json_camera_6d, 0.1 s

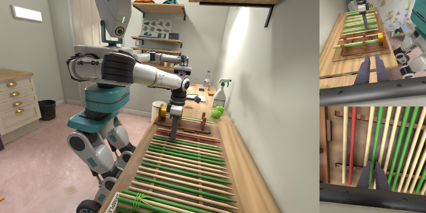R 67 140 739, -8 92 38, -21 35 -91, 14. L 145 -165 1100, -23 82 -53, -97 -16 18, 16. Base. Camera 467, 8 -92 -38
{"right": {"position": [0.067, 0.140, 0.739], "rotation": [0.974, 0.154, -0.164, -0.209, 0.352, -0.912], "gripper": 0.014}, "left": {"position": [0.145, -0.165, 1.100], "rotation": [-0.062, -0.552, -0.832, -0.971, -0.160, 0.178], "gripper": 0.016}, "base": [0.000, 0.000, 0.000]}

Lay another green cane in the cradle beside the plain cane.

{"right": {"position": [0.072, 0.142, 0.739], "rotation": [0.974, 0.155, -0.164, -0.209, 0.353, -0.912], "gripper": 0.014}, "left": {"position": [0.145, -0.165, 1.100], "rotation": [-0.062, -0.552, -0.832, -0.971, -0.160, 0.178], "gripper": 0.016}, "base": [0.000, 0.000, 0.000]}
